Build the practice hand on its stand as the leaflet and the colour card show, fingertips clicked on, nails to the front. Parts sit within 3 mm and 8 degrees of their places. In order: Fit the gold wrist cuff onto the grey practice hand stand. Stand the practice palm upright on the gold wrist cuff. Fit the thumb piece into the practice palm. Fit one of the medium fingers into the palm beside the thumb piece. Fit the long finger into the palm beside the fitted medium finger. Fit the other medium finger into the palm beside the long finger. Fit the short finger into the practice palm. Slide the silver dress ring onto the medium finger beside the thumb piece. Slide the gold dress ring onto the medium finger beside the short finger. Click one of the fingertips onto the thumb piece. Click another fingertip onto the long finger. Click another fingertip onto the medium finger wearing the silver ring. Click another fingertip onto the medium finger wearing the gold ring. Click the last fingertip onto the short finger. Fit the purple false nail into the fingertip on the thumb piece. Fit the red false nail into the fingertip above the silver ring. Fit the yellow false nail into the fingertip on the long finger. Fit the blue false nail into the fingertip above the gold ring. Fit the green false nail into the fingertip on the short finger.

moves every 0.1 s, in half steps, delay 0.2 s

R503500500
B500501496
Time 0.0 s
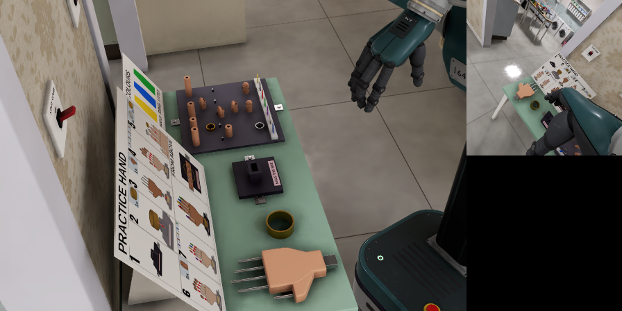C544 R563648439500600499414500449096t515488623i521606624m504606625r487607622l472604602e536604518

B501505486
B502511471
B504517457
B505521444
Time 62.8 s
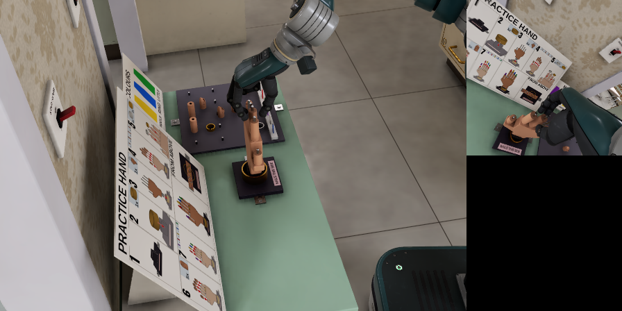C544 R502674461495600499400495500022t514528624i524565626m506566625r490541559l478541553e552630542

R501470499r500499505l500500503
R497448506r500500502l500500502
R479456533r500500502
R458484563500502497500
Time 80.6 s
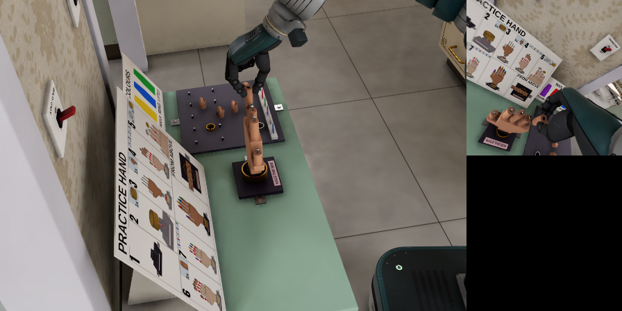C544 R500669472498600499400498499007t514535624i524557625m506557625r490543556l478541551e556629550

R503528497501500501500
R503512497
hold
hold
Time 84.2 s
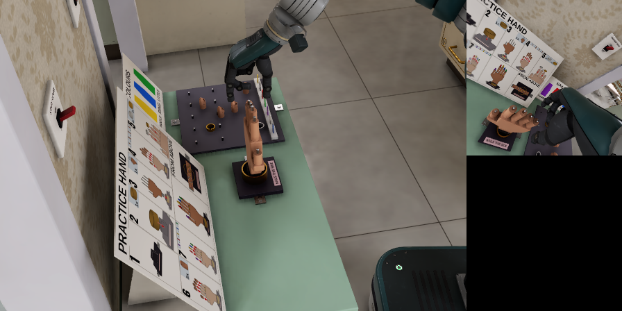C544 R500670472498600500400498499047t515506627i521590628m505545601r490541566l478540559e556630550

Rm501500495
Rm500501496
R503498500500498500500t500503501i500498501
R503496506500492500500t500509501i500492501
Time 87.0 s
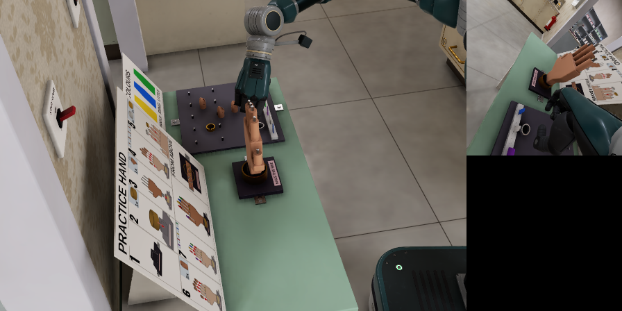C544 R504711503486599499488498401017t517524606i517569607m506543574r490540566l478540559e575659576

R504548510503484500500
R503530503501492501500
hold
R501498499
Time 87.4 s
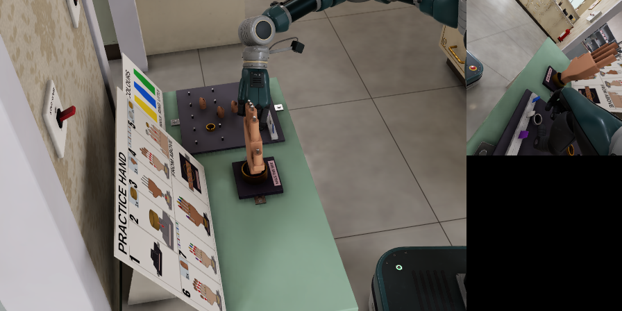C544 R504721507485599499505499400017t517524606i517569607m506543574r490540566l478540559e574663574

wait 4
R501498499
hold
hold
R501514499
R503530500
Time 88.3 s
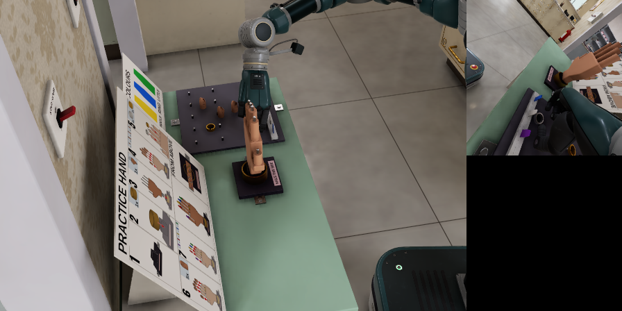C544 R504721507485599499505499400017t517524606i517569607m506543574r490540566l478540559e574663574

R504526499
hold
R503500497500500500500
hold
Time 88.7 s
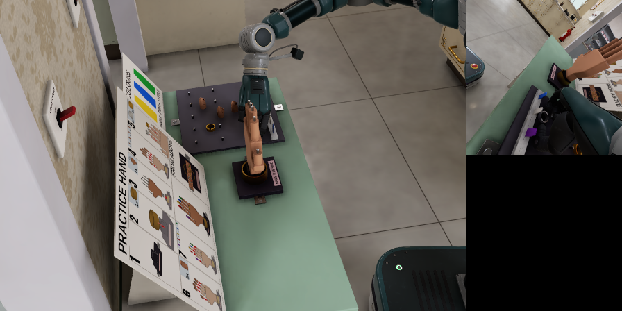C544 R504725507485599499505499400017t517524606i517569607m506543574r490540566l478540559e574665574

Rt500502501i500498501
Rt500505501i500496501
Rt500505500i500496501
Ri500495500
Ri501495500
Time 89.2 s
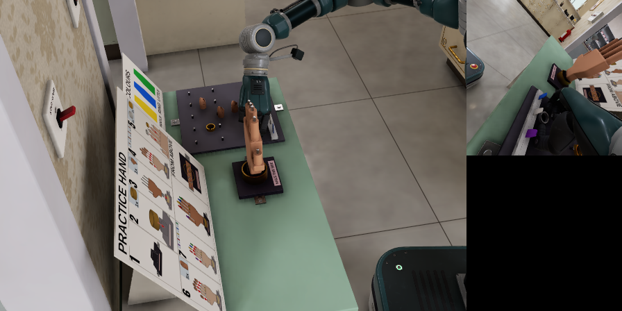C544 R504725507485599498505499400016t517525607i517568607m506543574r490540566l478540559e574665574

Rt500501500
Rt500500499i500498499
Rt501507497i501493497m500500498r500500498l501500498
Rt502513494i502488494m500500497r500500497
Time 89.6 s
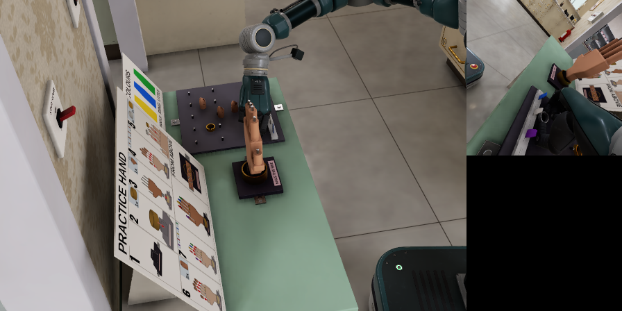C544 R504725507485599498505499400009t517529607i518563608m506543574r490540566l478540559e574665574

R501500499t502514493i503487493m500500497l501500497
Rt502516493i503485493m500500497r500500497
Rt501515493m500500497r500500497l500500498
R503502497t501514494i501486493m500500497r500500497l500500498
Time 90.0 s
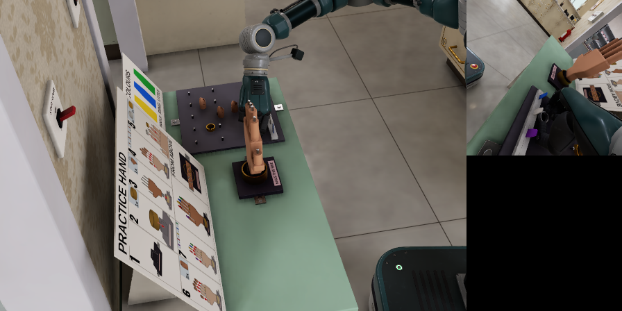C544 R504725507485599498505499400008t518530606i518562607m506543571r490540564l479540557e574665574

Rt502513494i501486493m500500497r500500497l500500498
Rt502512495i502487494m501500497l500501498
R501502499t501511495i502488495m501500497r500501497l500501498
Rt501510495i502489495m500500497l500501498
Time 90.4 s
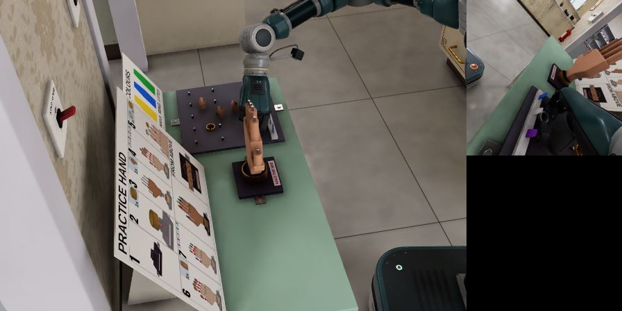C544 R504725507485599498505499400007t517531606i518562607m506543568r490540561l479540555e574665574

R501496499t501509496i501490496m500501498l500501498
R501482499r500501498
R501462499t501508496m500501499
R503442497i501491496m500501499r499501499
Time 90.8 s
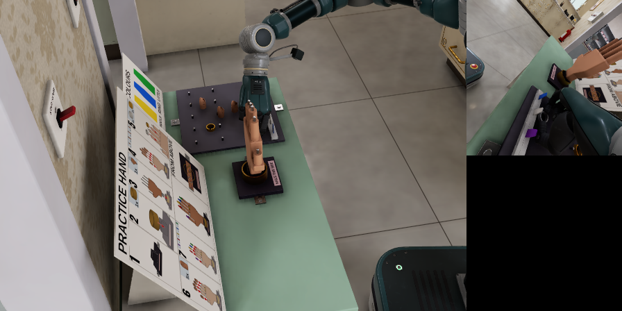C544 R504725507485599498505499400007t518531606i518562608m506544564r490541557l478541552e574665574

R503432497t500507497i501492496r499502499
R501440499t500506497
R501458499i501493496
R501478499
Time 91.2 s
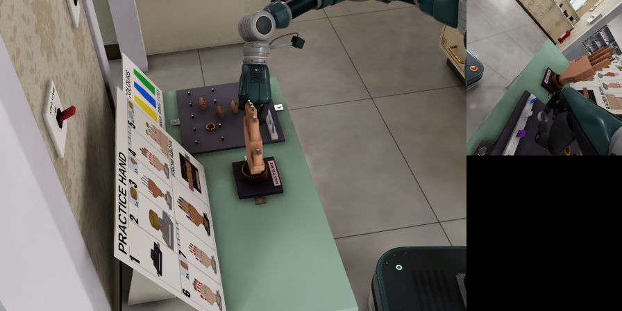C544 R504715507485599498505499400008t518531606i518562608m507545563r490542556l478542551e574662575

hold
hold
hold
Ri502492496m499499505r500499505l501499504
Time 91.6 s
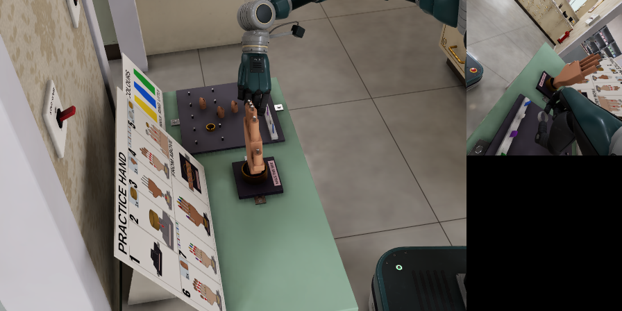C544 R504709507485599498505499400008t518531606i518562608m507545563r490543556l478542551e574660575

Rm499500506
Rm499500506r499499505l500499505
Rm500501506r498500506l500499505
Rm500501506r498500506l500500505
Rm500501506r499500506l500500505
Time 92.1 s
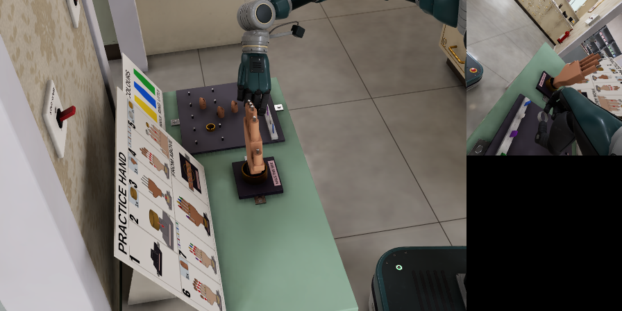C544 R504709507485599498505499400008t518531606i519563608m506545569r489542561l478540556e574660575

Rm499502507r500501506l500500505
Rm499502507r500501506l500501505
Rm500502507r500501506l501501506
Rm500503507r500502506l501502506
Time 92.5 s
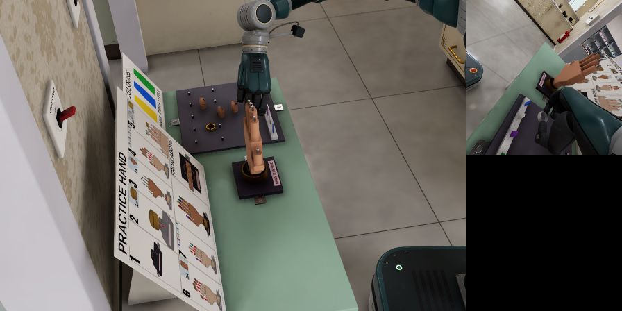C544 R504709507485599498505499400009t518531606i519563608m505546577r488542569l478540563e574660575

Rt501506497m500503507r500502506l501502506
Rm500504507r500503506l501502506
Rm500494500r502495499l503497499
Rm500496501r501497502l502499502
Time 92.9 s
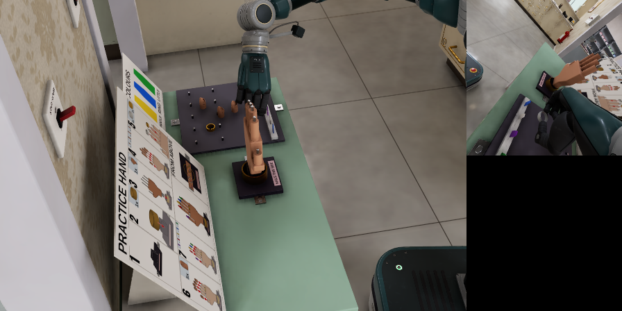C544 R504709507485599498505499400010t518531606i519563608m505548585r488544576l478542569e574660575

Rm500505507r500504506l500503506
Rm500505507r499503507l500503506
Rm500505507r500504507l500503506
Rm500506507r500505506l499503505
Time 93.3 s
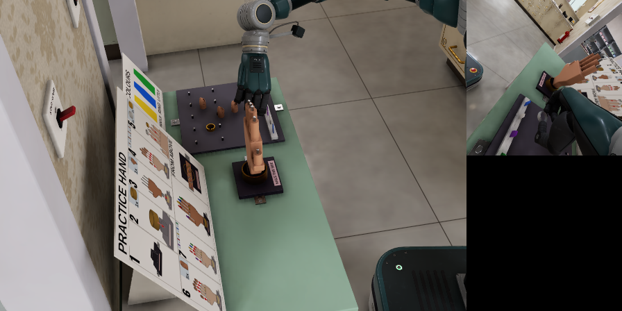C544 R504709507485599498505499400010t518531606i519563608m505548591r489545583l480542575e574660575

Rm500506506r500505506l499503505
Rm500507506r500505506l499504505
Rm500507506r500506506l499504505
Rm500508506r500506506l499505505
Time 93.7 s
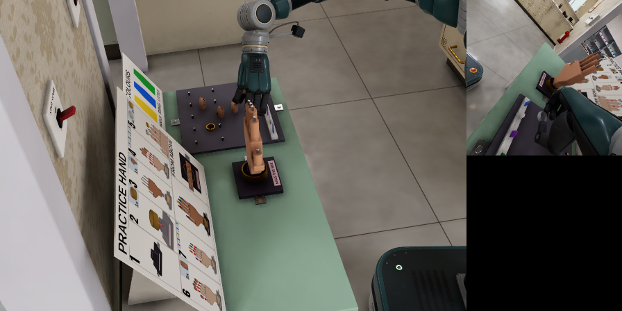C544 R504709507485599498505499400013t518531606i519563608m505555600r488550591l478545581e574660575

Rm500508505r500507506l501505504
Rm500508505r500507505l501507505
Rm500509505r500508505l501507504
R502494496500502500500
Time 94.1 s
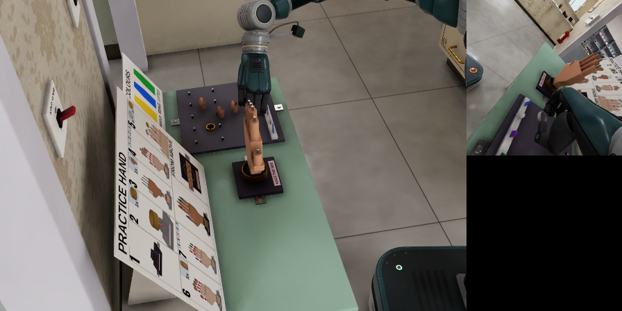C544 R504709507485599498505499400018t518531606i519563608m505564607r488558598l477551587e574660575

R500470489500508500500e497480500
R499444479500514500500
R500424465500524500500
R501418453500534500500
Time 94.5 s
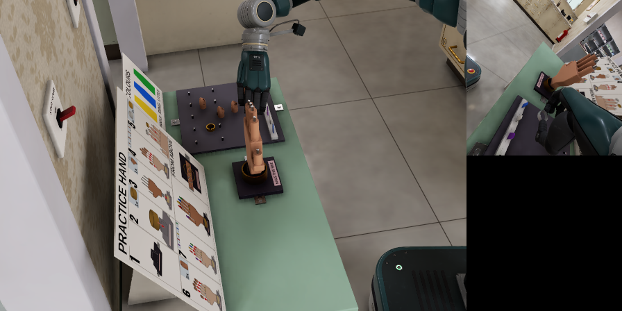C544 R504706506485599499502499400020t518533607i518564608m505572611r488565602l477557591e574659575

R501414448500538500500
R499414446500538500500
R499412446500538500500e482448481
R499414446500540500500e483444478
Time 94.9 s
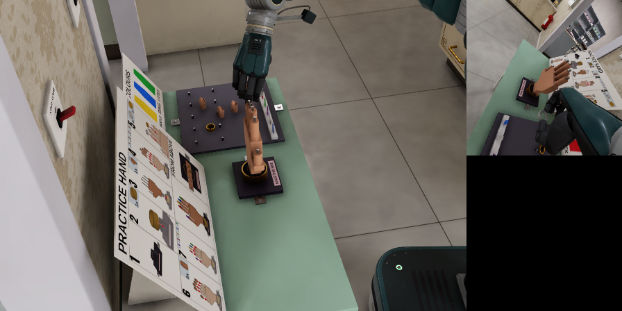C544 R504689497486599502479499402020t518533606i518564608m505572611r488565602l477557591e573651574

R499420446500540500500e481444474
R499430446500540500500
R499444446500538500500
R501458448500538500500
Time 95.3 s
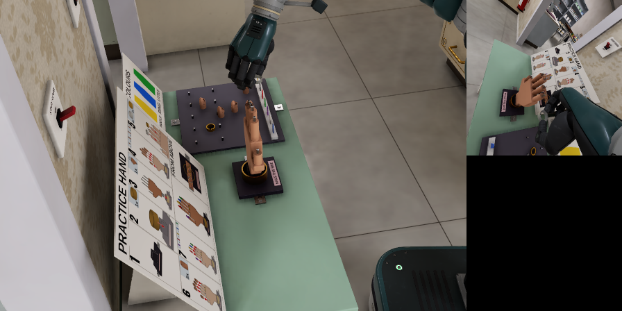C544 R503672487487599505453499412021t518532606i519564608m505572611r488565602l477557591e569640569

R499474449500540500500
R499484449499540501500
R499492446500540503500
R499496446501538501500e475464447
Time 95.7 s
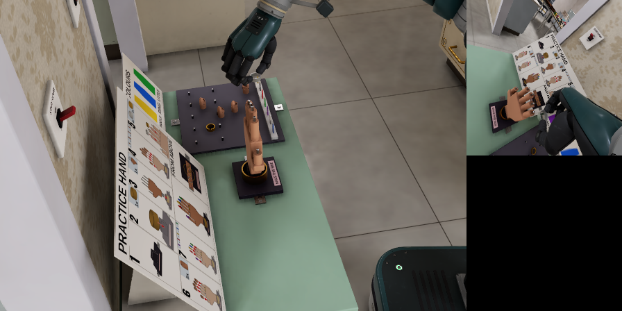C544 R503665476490599508430499428020t519533607i518564608m505572611r488565602l477557591e564631562

R499498446500538500500e476464441
R499500446500538500500
R499520449500538500500
R499542455500534500500
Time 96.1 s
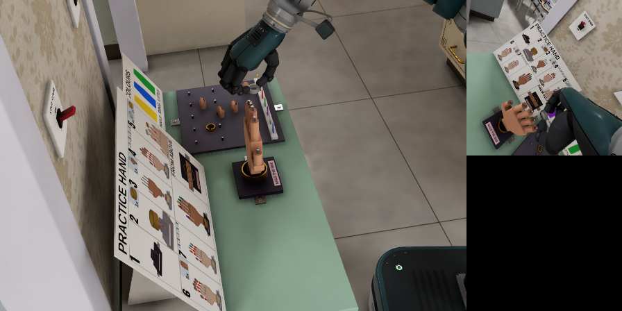C544 R502664466492599510414499450020t518533606i518564608m505572611r488565602l477557591e559624551

R500556470500522500500
R503554486
R504534496500502500500
hold
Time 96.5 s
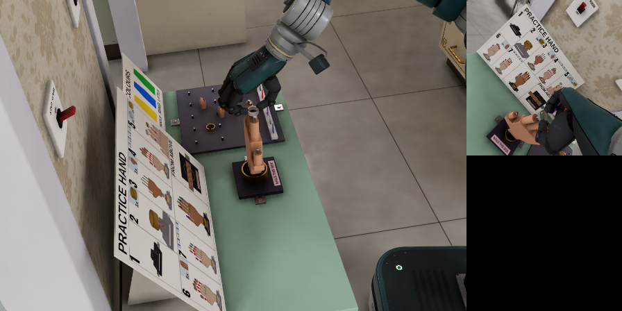C544 R502672458495599512405499468021t518532606i518564608m505572611r488565602l477557591e554623540

hold
hold
R500500497500500503500
R502500496498500504500
R504502496
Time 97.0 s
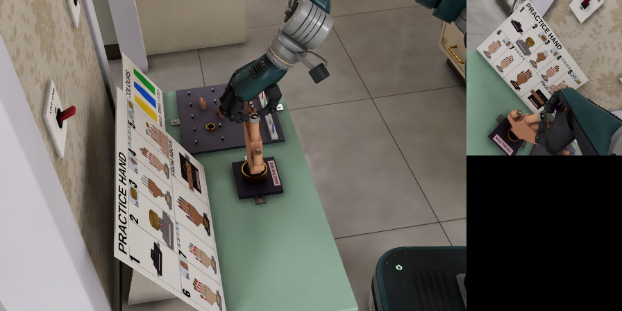C544 R502675458495599512405499468021t518531606i519563608m505572611r488565602l477557591e553625539

R503504497
R501506499
R501508499
R503508497
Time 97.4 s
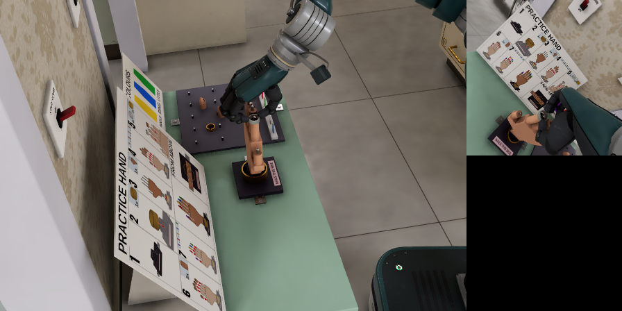C544 R502676458494599511405497468020t518533607i518564608m505572611r488565602l477557591e553625540

R501500499
R501498499
hold
hold
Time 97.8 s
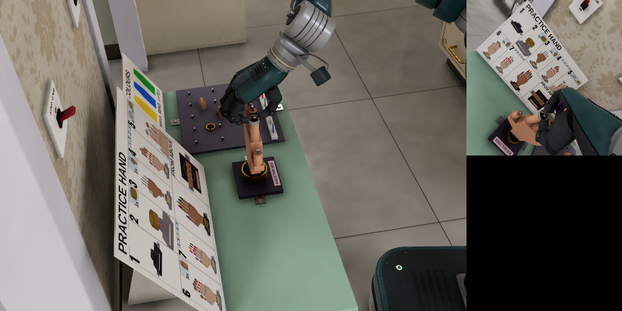C544 R502676458494599511405497468020t518533606i518564608m505572611r488565602l477557591e553625540

hold
hold
R503494497
R503490497
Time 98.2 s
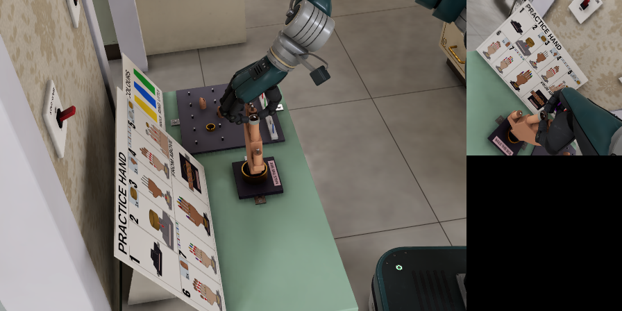C544 R502676458494599511405497468021t518532606i519564608m505572611r488565602l477557591e553625540

hold
hold
hold
hold
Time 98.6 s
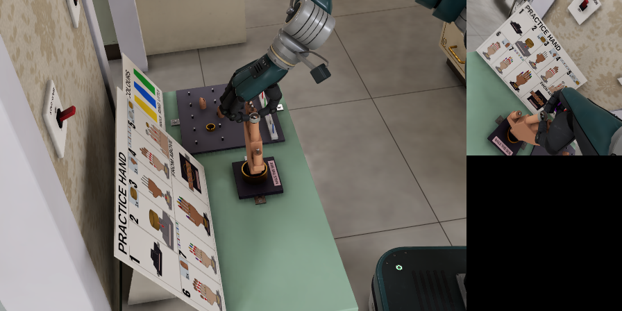C544 R502675458494599511405497468021t518531606i519563608m505572611r488565602l477557591e553625540

R503500497501500501500
R503502500501500504500
R503502500503500506500
R503504500
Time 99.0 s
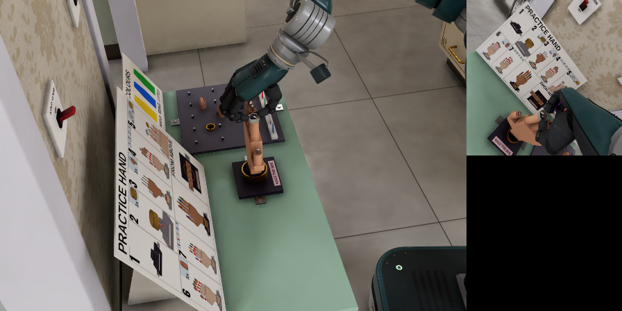C544 R502675458493599511405497468020t519533607i518564608m505572611r488565602l477557591e553625540

R503506497
R501508499
R501508499
hold
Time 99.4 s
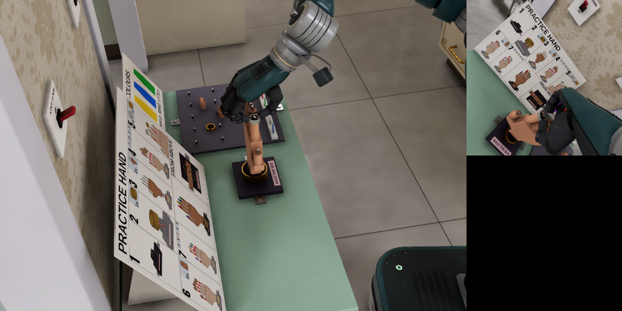C544 R502676458491599512405495468021t519533606i518564608m505572611r488565602l477557591e553625540

hold
hold
R503522497t500504498i501492497m500504502r500504502l499503502
R503544497i501493497
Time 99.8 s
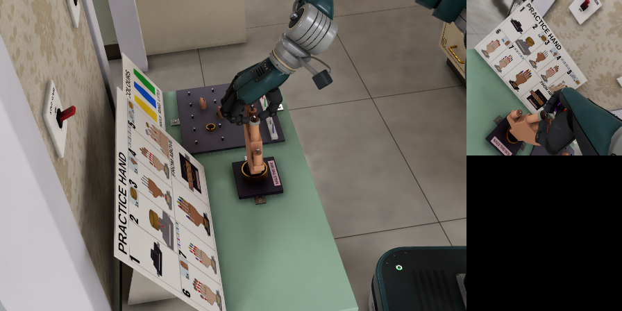C544 R502677458491599512405495468021t518532606i519563608m505572611r488565602l477557591e553626540

R501554499m500504502r500504502l499503502
R501544499m500504501r500504502l499503502
R503528497m500504501l499503501
Rm500505501l499503501
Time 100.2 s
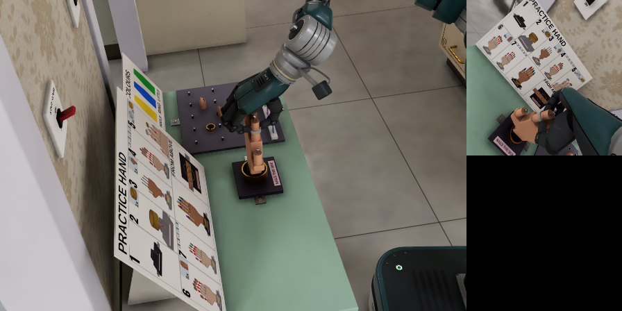C544 R502684458491599512405495468023t518531606i519563608m505576613r488569604l476560593e551629540

hold
R501498499
Rt500501500i499503501m500504501r500501501l500504501
Ri499502499
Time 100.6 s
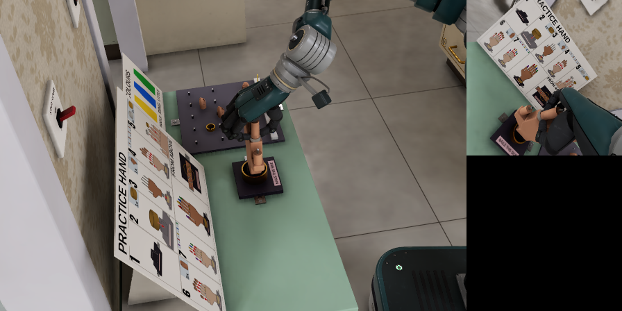C544 R502688458491599512405495469025t518533607i519564608m505581614r488572606l475563594e551631540

Ri499502499r500501501
Rt500501500i499504502m500502501r500501501l499504501
Ri499504502
Ri501504502m500501501r500501501l499504501
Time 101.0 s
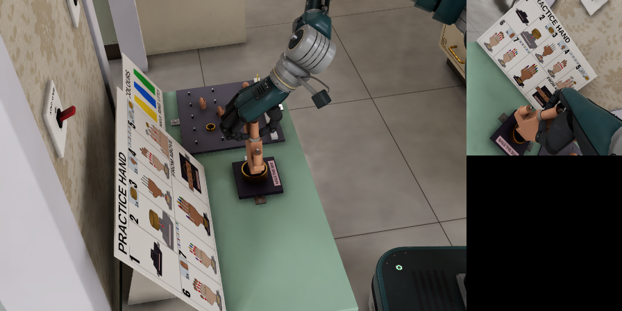C544 R502688458491599512405495468028t518532607i518567608m504585615r488572607l475567595e551631540

Ri501504502m500501501r500501501l500504501
Ri501504502m500501501r500501501l500504501
Ri501504501m500501501r500501501l500504501
Ri501505501m500501501r500501501l499504500
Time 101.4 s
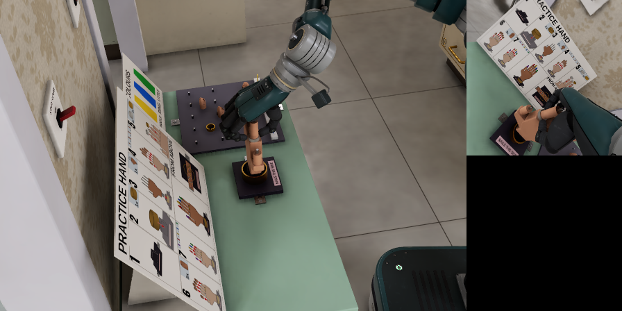C544 R502688458491599512405495468031t518533607i518572611m504587616r488574608l474572597e551631540

Ri501505501m500501501r500501501l499504500
Ri501505501m500501501r500501501l499504500
Ri501505501m500501501r500501501l499504500
R503496497i500505501m500501501r500501501l499504500
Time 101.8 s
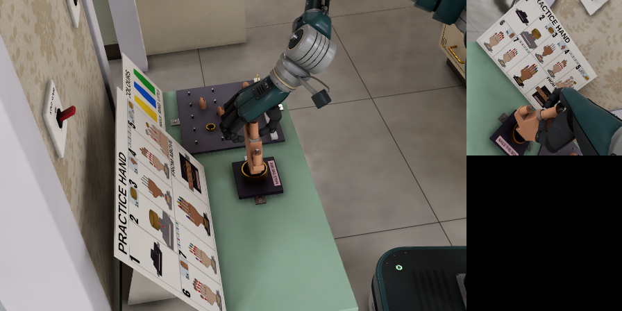C544 R502688458491599512405495468035t518533607i519578613m504588618r488575609l473577597e551631540

R504478499i500505501m500501501r500501501l499504500e506484503
R507456499i500505501m500502501r500501501l500504500e510472502
R507428499i500504501r500501501l500503500e513464502
R506412497i501500501m500502501r500501501l500502500e514462501
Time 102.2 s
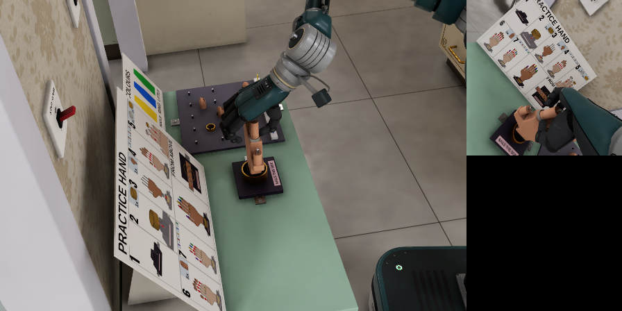C544 R502686458491599512405495468039t518533607i519584614m504590619r488576611l472582597e551630540

R503416500r500501501l500502500e513464499
R503438497i502498502r500501501e510474499
R501468499i501498502m500502501r500501501
Ri501498501r500502501l500501501
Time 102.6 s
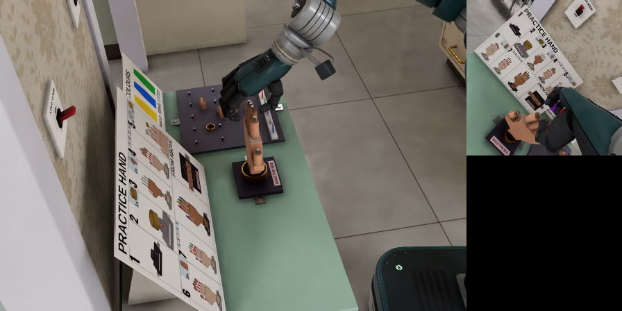C544 R503671458491599512405495468041t518533607i520586615m504592620r488577612l472585597e554622540

R501500499i500498501
Ri500499501m500502501r500502501l500501501
R501498499t499494500i495498497m500475493r500479491l501482499
R495494510500492500500t499491499i495493490m502450458r501460458l505456479
